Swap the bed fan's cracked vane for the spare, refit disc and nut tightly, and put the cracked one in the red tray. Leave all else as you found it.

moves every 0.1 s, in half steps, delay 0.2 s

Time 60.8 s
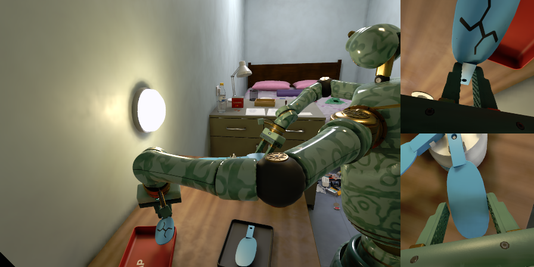C520 R560624494446583485474501596055e647558542 L467623397501593537400503496016e532563348

L481508466
L493502485
L499500496
hold
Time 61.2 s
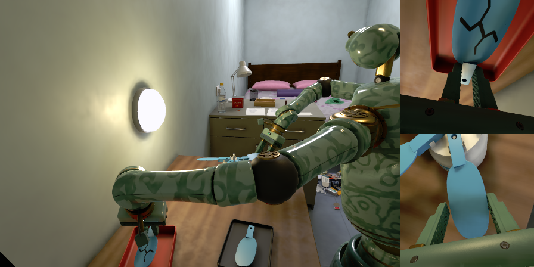C520 R560624494446583485473501596055e647558542 L461626387501592539400500503016e530563350

hold
L499510498
L498524497
L498534497
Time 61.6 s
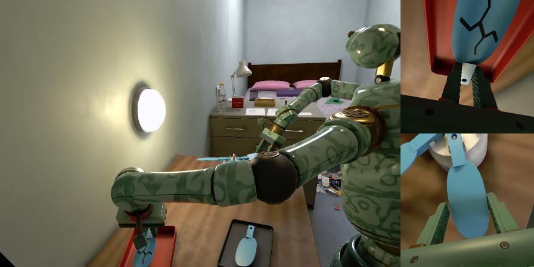C520 R560624494446583485473501596055e647558542 L461627387501592539400500503016e530563350

L499538498
L500534500
L500528500
L500514497
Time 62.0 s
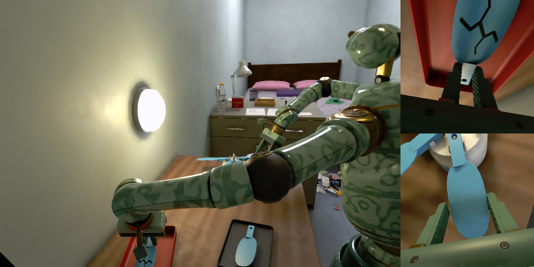C520 R560624494446583485473501596055e647558542 L460635387501592539400500503016e529564353

L502504499500500500515
hold
hold
hold
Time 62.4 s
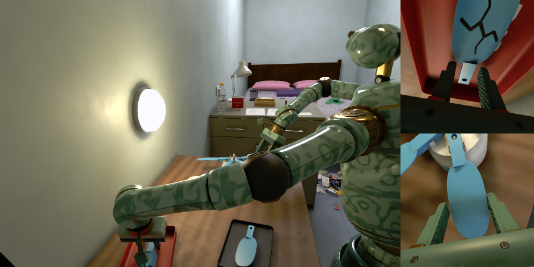C520 R560624494446583485473501596055e647558542 L460637386501592539400500503031e528564353

hold
hold
L502488499
L502474499
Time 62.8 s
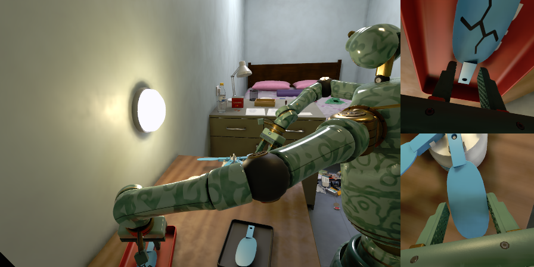C520 R560624494446583485473501596055e647558542 L460637387501592539400500503031e528564353

L502460499
L507452499
L522452503
L542458505500502500500
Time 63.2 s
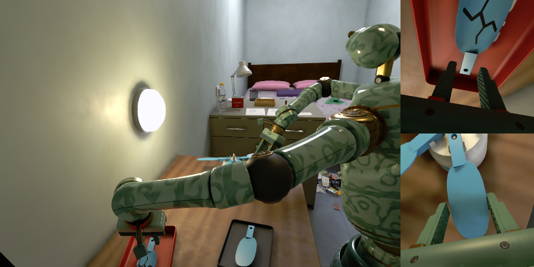C520 R560624494446583485473501596055e647558542 L461629387501592539400500503031e530563351

L567470508500506500500
L588480512500510500500
L601490515499514498500e562500443
L605498514497518500500e558504451
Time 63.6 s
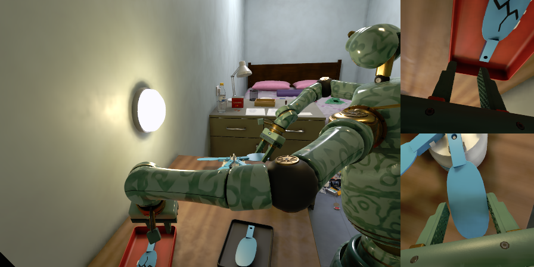C520 R560624494446583485473501596055e647558542 L474623388502592539400499507031e539562340

L607504512499520498500e556502458
L608506514499520498500e554500462
L608508514499520498500e551498467
L608508514500518497500e553500471
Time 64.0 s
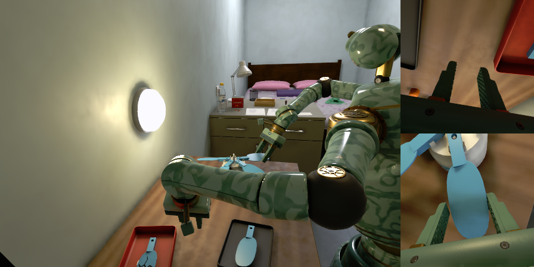C520 R560624494446583485473501596055e647558542 L499623392507593536402499522031e552563330

L608510514500516497500
L606510515500516497500
L597508513502512499500
L587508510500508497500e542498482
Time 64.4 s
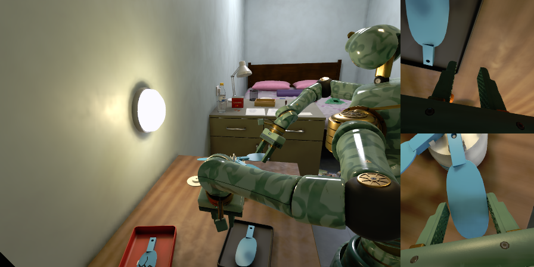C520 R560624494446583485473501596055e647558542 L518625394511593535405499532031e563562324

L560506508e528502488
L538504506e518504494
hold
L506500501500500500500
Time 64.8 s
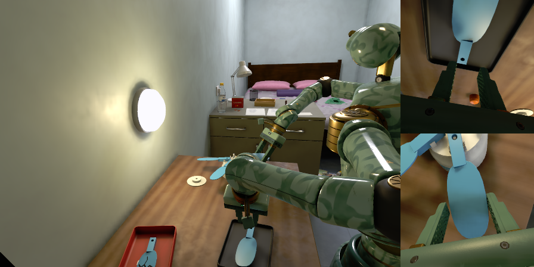C520 R560624494446583485473501596055e647558542 L532626396513593535406500535031e570562322

hold
hold
L500510497
L499520496
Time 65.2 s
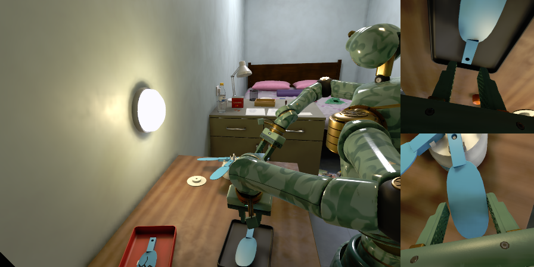C520 R560624494446583485473501596055e647558542 L532626396512593535406500535031e570562321

L499534496
L499544496
L499538498
L500526500
